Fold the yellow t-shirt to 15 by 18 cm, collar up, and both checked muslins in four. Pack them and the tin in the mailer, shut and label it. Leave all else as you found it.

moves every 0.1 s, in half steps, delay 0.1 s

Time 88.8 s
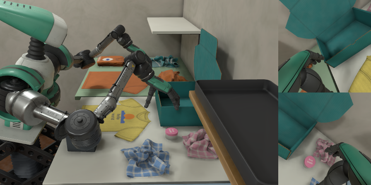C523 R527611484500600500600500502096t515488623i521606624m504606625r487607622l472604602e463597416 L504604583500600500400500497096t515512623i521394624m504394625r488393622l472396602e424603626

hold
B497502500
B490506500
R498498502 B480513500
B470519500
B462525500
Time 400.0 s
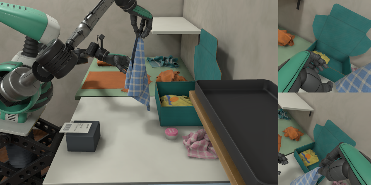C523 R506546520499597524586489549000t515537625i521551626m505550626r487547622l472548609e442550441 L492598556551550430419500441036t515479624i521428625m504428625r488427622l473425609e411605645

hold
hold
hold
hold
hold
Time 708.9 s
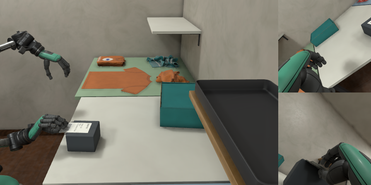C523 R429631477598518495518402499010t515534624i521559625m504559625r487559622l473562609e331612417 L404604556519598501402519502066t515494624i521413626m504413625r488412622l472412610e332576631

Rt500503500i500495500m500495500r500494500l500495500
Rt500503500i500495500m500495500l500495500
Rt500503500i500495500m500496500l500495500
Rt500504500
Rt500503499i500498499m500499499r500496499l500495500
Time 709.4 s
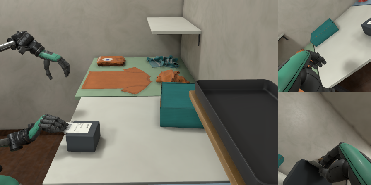C523 R429631477598518495518402499000t515538624i521553626m504553625r487552622l473555609e331612417 L404604556519598501402519502066t515494624i521413626m504413625r488412622l472412610e332576631

Rt501511496i500495497m500497498r500495499l500496500
Rt502518492i499491495m501495497
Rt502520491i499490495r501496498
Ri499490496m501495497r501495498
hold
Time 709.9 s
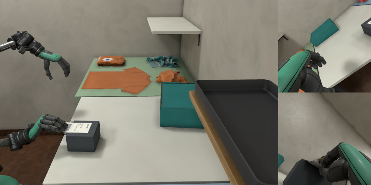C523 R429631477598518495517402499000t515540624i520551624m504551625r487550622l473549609e331612417 L404604556519598501402519502066t515494624i521413626m504413625r488412622l472412610e332576631

Rm500495498
Rt502519492
Ri500491496r502495498
R498498500
R498496500
R498494502502500502500
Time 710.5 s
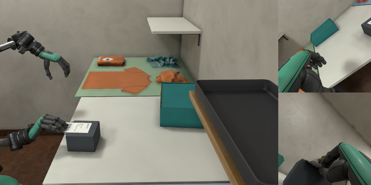C523 R429631477598517495517402499000t515540624i521550625m505551625r487550622l473549609e331612417 L404604556519598501402519502066t515494624i521413626m504413625r488412622l472412610e332576631

R496490501501500504500
R496488501
R496490501499500504500
R496492499499500504500
R498492500501500504500
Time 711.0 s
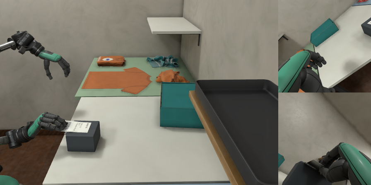C523 R428629477598520495520402499000t516540623i521551625m505551625r488547622l473549609e331611415 L404604556519598501402519502066t515494624i521413626m504413625r488412622l472412610e332576631

R498492500
R498492500500500502500
Rm500495497r500499500
hold
hold
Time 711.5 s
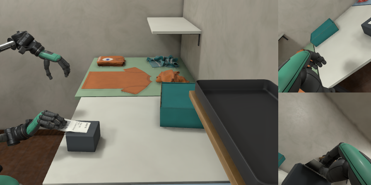C523 R428628477597522495522403499000t516541623i521551625m505551625r488546621l473549609e330610414 L404604556519598501402519502066t515494624i521413626m504413625r488412622l472412610e332576631

R500490500
R500478500502500502500e501484494
R498466500t502518493r500498499
R498458500500500502500
R498456502500500502500
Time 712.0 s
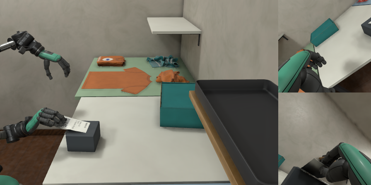C523 R428625477597523495523403499000t516541623i521551625m504551625r488546621l473549609e330607413 L404604556519598501402519502066t515494624i521413626m504413625r488412622l472412610e332576631

R500454502
R499454504
R499454506500500502500
R500456510e503478496
R500456512e506478499
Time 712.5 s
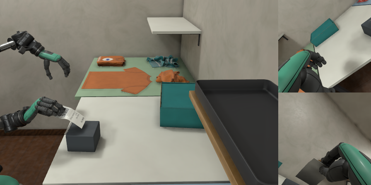C523 R428612478597525495525403499000t516541623i521551625m504551625r488544620l473549609e329604411 L404604556519598501402519502066t515494624i521413626m504413625r488412622l472412610e332576631

R499458514e506482501
R501460515
R501460515500500500500
R501466516
R500474512
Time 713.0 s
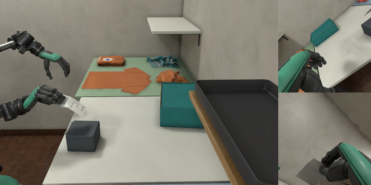C523 R428602481597525495525403499000t516541623i521551625m504551625r488544620l473549609e331599412 L404604556519598501402519502066t515494624i521413626m504413625r488412622l472412610e332576631

R500480508
R499490504
hold
R500498500500500502500
hold
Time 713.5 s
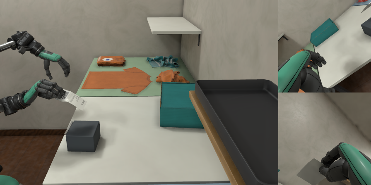C523 R428597483597525495525403499000t516541623i521551625m504551625r488544620l473549609e332598413 L404604556519598501402519502066t515494624i521413626m504413625r488412622l472412610e332576631

hold
hold
B502500500
B504500500
B508500500
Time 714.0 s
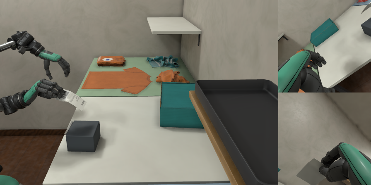C523 R428597483596526495526403499000t516541623i521551625m504551625r488544620l473549609e332598412 L404604556519598501402519502066t515494624i521413626m504413625r488412622l472412610e332576631

R502502500 B511500500
B514500500
B517500500
B521500500
B523500501
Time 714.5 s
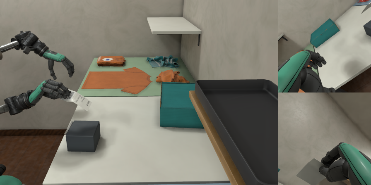C523 R434597483596526495526403499000t516541623i521551625m504551625r488544620l473549609e338598412 L410604555519598501402519502066t515494624i521413626m504413625r488412622l472412610e338576631

B526500501
B528500500
B531500500
B533500500
B535500501
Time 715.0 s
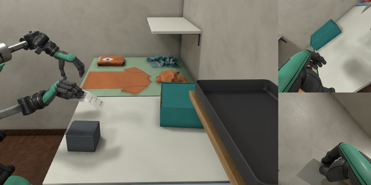C523 R448597482596526495526403499000t516541623i521551625m504551625r488544620l473549609e352598411 L424604555519598501402519502066t515494624i521413626m504413625r488412622l472412610e352576630

B536500500
B538500500
B539500500
B540500501
B541500501
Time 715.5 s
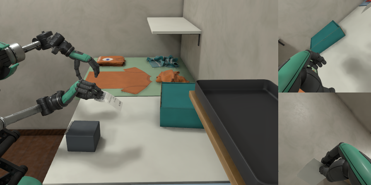C523 R465597481596526495526403499000t516541623i521551625m504551625r488544620l473549609e372598410 L441604554519598501402519502066t515494624i521413626m504413625r488412622l472412610e371576629

B542500500
B542500500
B542500500
B542500501
B541500501
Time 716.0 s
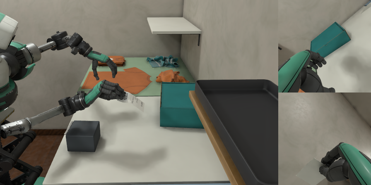C523 R490597480596526495526403499000t516541623i521551625m504551625r488544620l473549609e394598409 L465604553519598501402519502066t515494624i521413626m504413625r488412622l472412610e393576628

B540500501
B539500500
B538500500
B536500500
B535500500
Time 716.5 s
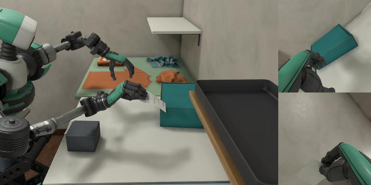C523 R511597480596526496526403499000t516541623i521551625m504551625r488544620l473549609e415598408 L486604552519598501402519502066t515494624i521413626m504413625r488412622l472412610e413576627

B533500500
B531500501
B528500501
B525500500
B522500500
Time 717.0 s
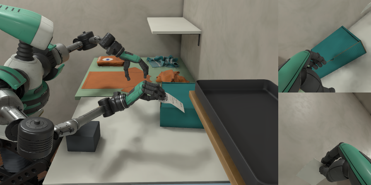C523 R528598479596526496526404499000t516541623i521551625m504551625r488544620l473549609e432598408 L503604552519598501402519502066t515494624i521413626m504413625r488412622l472412610e430576627

B520500500
B517500500
B514500500
B511500500
B508500500
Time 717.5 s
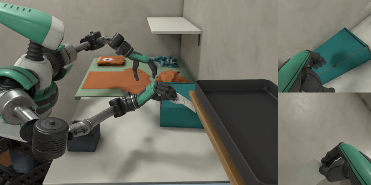C523 R537598478596526496526404499000t516541623i521551625m504551625r488544620l473549609e441598407 L512604551519598501402519502066t515494624i521413626m504413625r488412622l472412610e440576626

hold
hold
hold
hold
hold
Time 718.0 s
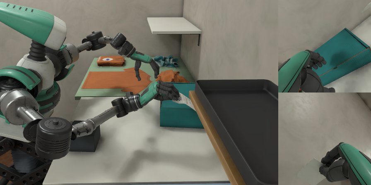C523 R539597478596526496526403499000t516541623i521551625m504551625r488544620l473549609e443598407 L515604551519598501402519502066t515494624i521413626m504413625r488412622l472412610e442576626

hold
R502500511 L510496510498504498500t500495500i500503499m500505500r500504500l500502500
R503498525 L523494521499510496500l500502500
R507498540500502500500 L536494535497514495500i500503500m500505500r500504500l500501499
R511500549 L545494541495518493500t500496500i500505500m500505500r500505500l499498499
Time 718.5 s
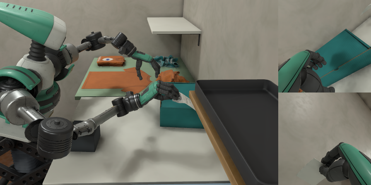C523 R540598480596526496526403499000t516541623i521551625m504551625r488544620l473549609e445598409 L516603552520598500402520504062t515492624i521415625m504415625r488414622l473414610e440577627

R512502555500502500500e536504546 L549492544496520491500t500496500i500505500m500505500r500505500l499497498
R511502557500502500500e535502550 L551492542496522491500t500496500i500505500m500505500r500505500l499497498
R511500559e535504553 L551494540496522491500t500496500i500505500m500505500r500505500l499492498
R513502561500502500500e532508555 L554494539496522489500t500496500i500505500m500505500r500505500
R512504563e531508559 L552496535494524489500t500496500i500505500m500505500r500505500
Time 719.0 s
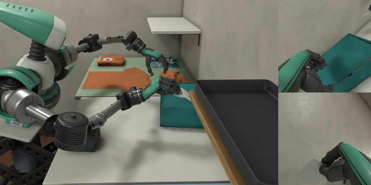C523 R542598493596526494526404499000t516541623i521551625m504551625r488544620l473549609e454600421 L529602562525597493406526520049t515486624i521421625m504422625r488421622l473417611e435580631

R514504564500502500500e529508563 L554496529494526491500t500496500i500505500m500505500r500506500
R512502563e524506564 L551498520496524491500t500496500i500505500m500505500r500506500
R512504565500502500500e522506565 L550500514496522489500t500496500i500505500m500505500r500506500
R510504565e518506567 L549500507496520489500t500496500i500505500m500505500r500506500
R510508565e516508566 L548502505496520491500t500496500i500505500m500505500r500506500
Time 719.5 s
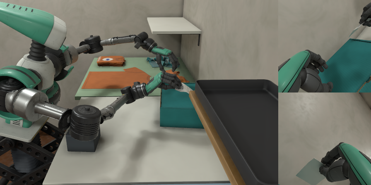C523 R547599511596526492526403498000t516541623i521551625m504551625r488544620l473549609e461602437 L544601570531593482416536540034t515480624i521430625m504431625r488431622l472409609e437582630

R510508565e512506565 L546502503496520491500t500496500i500505500m500505500r500506500
R510514565e510508567 L546508503496518491500t500496500i500505500m500505500r500506500
R510512563t503517493i499489496m500493497e505508568 L545508500498518491500t500495500i500505500m500505500r500506500
R510514563e501508567 L543510500497518493500t500495500i500505500m500505500r500505500
R510514563e499508571 L541510498497518493500t500495500i500505500m500505500
